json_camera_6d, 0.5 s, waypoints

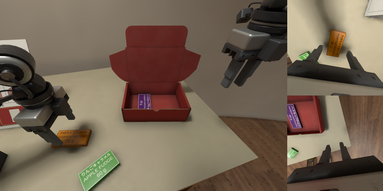R 236 -37 300, 0 74 67, 99 -12 12, 30. L -242 100 349, 0 75 67, -5 -66 75, 78. Base. Head -10 42. Camera 378, 0 -74 -67
{"right": {"position": [0.236, -0.037, 0.300], "rotation": [-0.168, -0.663, 0.730, 0.986, -0.115, 0.123], "gripper": 0.030}, "left": {"position": [-0.242, 0.100, 0.349], "rotation": [-0.999, 0.035, -0.037, -0.051, -0.665, 0.746], "gripper": 0.078}, "base": [0.000, 0.000, 0.000], "head": [-0.170, 0.731]}

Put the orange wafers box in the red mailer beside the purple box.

{"right": {"position": [0.236, -0.037, 0.300], "rotation": [-0.168, -0.662, 0.730, 0.986, -0.115, 0.122], "gripper": 0.030}, "left": {"position": [-0.242, 0.139, 0.386], "rotation": [-0.999, 0.036, -0.040, -0.054, -0.664, 0.746], "gripper": 0.070}, "base": [0.000, 0.000, 0.000], "head": [-0.171, 0.731]}
